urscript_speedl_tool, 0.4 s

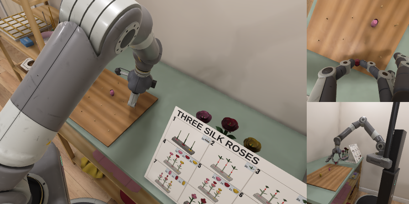R -59 693 637, -20 98 7, 27 -2 96, 12, tips 0 -20 176, 30 107 170, 0 15 177, -30 104 173. Camera 764, 2 74 67, 100 -3 0

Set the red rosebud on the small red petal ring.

speedl(in_tool([-0.100, 0.022, -0.154, 0.00, 0.00, 0.00]), a=5)
rq_move(255)
set_thumb([0.000, 0.000, 0.000])
set_index([0.000, -0.017, 0.010])
set_middle([0.000, 0.000, 0.000])
set_ring([0.000, 0.000, 0.000])
